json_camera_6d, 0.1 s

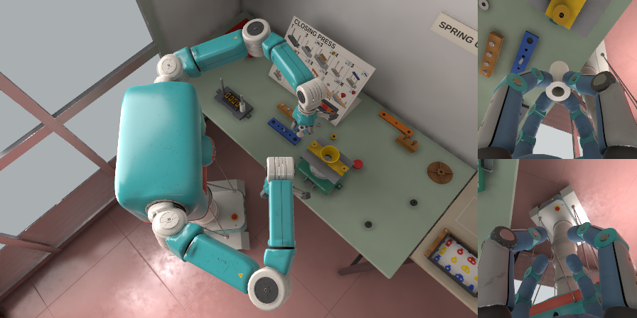R 121 111 1000, 6 39 92, -95 30 -6, 32, tips 0 -23 123, 23 0 123, 0 23 123, -24 0 123. L 229 -115 1119, 6 40 92, 48 79 -37, 20, tips 0 17 123, 16 0 123, 0 -16 123, -17 0 123. Base. Camera 1258, -6 -39 -92
{"right": {"position": [0.121, 0.111, 1.000], "rotation": [0.298, 0.870, -0.392, -0.953, 0.298, -0.060], "gripper": 0.032, "thumb": [0.000, -0.023, 0.123], "index": [0.023, 0.000, 0.123], "middle": [0.000, 0.023, 0.123], "ring": [-0.024, 0.000, 0.123]}, "left": {"position": [0.229, -0.115, 1.119], "rotation": [0.874, -0.463, 0.145, 0.482, 0.793, -0.372], "gripper": 0.020, "thumb": [0.000, 0.017, 0.123], "index": [0.016, 0.000, 0.123], "middle": [0.000, -0.016, 0.123], "ring": [-0.017, 0.000, 0.123]}, "base": [0.000, 0.000, 0.000]}

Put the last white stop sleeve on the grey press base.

{"right": {"position": [0.119, 0.111, 0.999], "rotation": [0.298, 0.870, -0.393, -0.952, 0.299, -0.059], "gripper": 0.032, "thumb": [0.000, -0.023, 0.123], "index": [0.023, 0.000, 0.124], "middle": [0.000, 0.023, 0.123], "ring": [-0.024, 0.000, 0.123]}, "left": {"position": [0.226, -0.115, 1.117], "rotation": [0.874, -0.463, 0.144, 0.482, 0.793, -0.372], "gripper": 0.005, "thumb": [0.000, 0.009, 0.120], "index": [0.007, 0.001, 0.119], "middle": [-0.002, -0.005, 0.118], "ring": [-0.007, 0.001, 0.119]}, "base": [-0.001, -0.002, 0.047]}
